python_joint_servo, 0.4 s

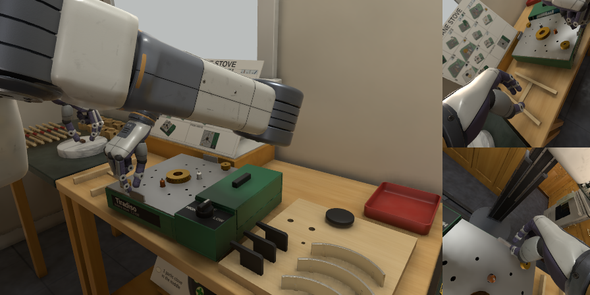R joints 65 29 -80 104 106 -95 -92, 362 -63 879, 0 0 -100, -97 24 0, 0, tips 14 39 123, 15 60 126, 7 45 63, -10 42 57, -22 41 51. L joints 93 66 -105 122 78 -42 10, 471 187 932, 0 0 -100, -64 77 0, 24, tips 15 -27 124, 24 -67 126, 6 -67 125, -10 -41 66, -21 -39 59. Torso joints 690. Base. Camera -119 -509 1186, 85 40 -34, 41 -91 -3
right.servo_j([1.142, 0.505, -1.394, 1.809, 1.842, -1.652, -1.598])
right.gripper.move(0.000)
right.move_thumb(0.014, 0.039, 0.123)
right.move_index(0.015, 0.060, 0.126)
right.move_middle(0.007, 0.045, 0.063)
right.move_ring(-0.010, 0.042, 0.057)
right.move_little(-0.022, 0.041, 0.051)
left.servo_j([1.620, 1.150, -1.841, 2.131, 1.364, -0.731, 0.171])
left.gripper.move(0.024)
left.move_thumb(0.015, -0.027, 0.124)
left.move_index(0.024, -0.067, 0.126)
left.move_middle(0.006, -0.067, 0.125)
left.move_ring(-0.010, -0.041, 0.066)
left.move_little(-0.021, -0.039, 0.059)
torso.move(0.690)
base.move(0.000, 0.000, 0.000)

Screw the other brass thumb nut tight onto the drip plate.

right.servo_j([1.157, 0.474, -1.364, 1.765, 1.845, -1.540, -1.399])
right.gripper.move(0.022)
right.move_thumb(0.015, 0.021, 0.124)
right.move_index(0.015, 0.073, 0.125)
right.move_middle(0.007, 0.043, 0.073)
right.move_ring(-0.010, 0.041, 0.062)
right.move_little(-0.021, 0.039, 0.058)
left.servo_j([1.618, 1.150, -1.841, 2.132, 1.360, -0.730, 0.172])
left.move_index(0.024, -0.067, 0.125)
left.move_little(-0.021, -0.040, 0.059)
torso.move(0.691)
